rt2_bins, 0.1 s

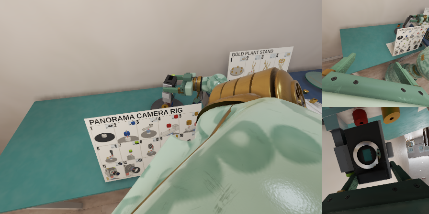R 338 -469 226, 93 25 -25, -26 97 0, 82. L 490 311 411, 23 -72 -65, -96 -29 -2, 110. Base. Head -54 50. Camera 94 -62 620, 37 -52 -77, -81 -58 0

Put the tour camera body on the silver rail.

0 128 128 128 128 127 128 31 128 128 128 128 128 128 0 128 128 128 128 128
